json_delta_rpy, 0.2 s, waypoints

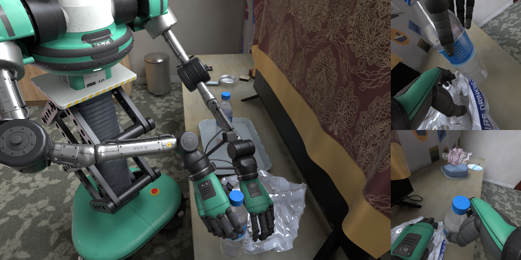R 612 -20 141, 32 36 -88, 74 -67 0, 55, tips 16 13 124, 21 83 125, 5 83 126, -13 76 121, -27 78 109. L 625 58 31, 13 -8 -99, -84 52 -15, 67, tips 15 -6 125, 21 -88 126, 4 -88 125, -12 -89 122, -28 -91 109. Camera 789 -371 695, -53 61 -60, 76 65 0

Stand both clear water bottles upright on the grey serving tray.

{"right": {"position": {"x": 0.2, "y": -0.1, "z": -1.4}, "rotation": {"roll": 0.0, "pitch": 0.1, "yaw": 0.0}, "grip": 0.42, "thumb": {"thumb_x": 1.2, "thumb_y": 41.0, "thumb_z": -12.0}, "index": {"index_x": -0.5, "index_y": -25.4, "index_z": -4.0}, "middle": {"middle_x": 0.6, "middle_y": -15.5, "middle_z": -3.1}, "ring": {"ring_x": 0.2, "ring_y": -2.5, "ring_z": -0.5}, "little": {"little_x": 0.0, "little_y": -0.2, "little_z": 0.0}}, "left": {"position": {"x": 0.9, "y": -0.8, "z": -6.4}, "rotation": {"roll": 0.0, "pitch": -0.1, "yaw": 0.0}, "thumb": {"thumb_x": 0.1, "thumb_y": 0.3, "thumb_z": 0.0}, "index": {"index_x": 0.0, "index_y": 0.1, "index_z": 0.0}, "ring": {"ring_x": 0.0, "ring_y": 0.2, "ring_z": 0.0}, "little": {"little_x": 0.0, "little_y": -0.1, "little_z": 0.1}}}
